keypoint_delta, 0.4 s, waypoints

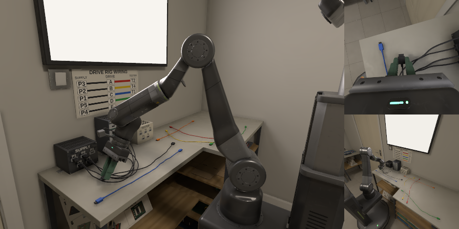R -247 413 657, -36 86 -35, -69 1 72, 19. Base. Camera 459, 0 25 97, 100 -2 0

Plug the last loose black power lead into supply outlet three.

R493486516451502555492501537 B500500500
